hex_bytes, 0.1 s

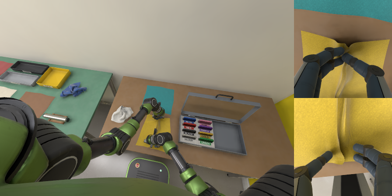R 40 964 188, 2 100 0, 98 -2 -22, 41, tips 0 -30 145, 12 28 146, -12 28 146. L 91 946 394, 0 100 0, 98 0 -21, 0, tips 0 6 142, 12 -6 144, -12 -5 144. Base. Camera 1825, 0 85 53, 100 0 0

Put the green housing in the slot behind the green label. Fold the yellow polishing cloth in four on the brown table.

7FE80181B800800800AD8800800800800800800800800800800800800800800800FFF800800800800800800800800800800800800
